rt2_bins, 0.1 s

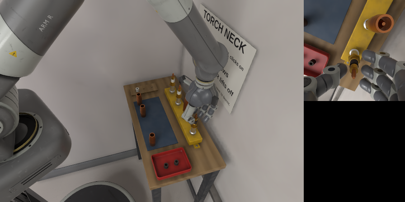R 577 -211 1004, -1 0 -100, 99 -12 -1, 25, tips 0 -25 176, 30 22 178, 0 23 178, -30 22 178. Base. Camera 126 -442 1611, 47 50 -73, 71 -71 -3

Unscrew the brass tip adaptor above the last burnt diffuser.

0 128 128 128 128 128 82 213 128 128 128 128 128 128 128 128 128 128 128 128 128 128 128
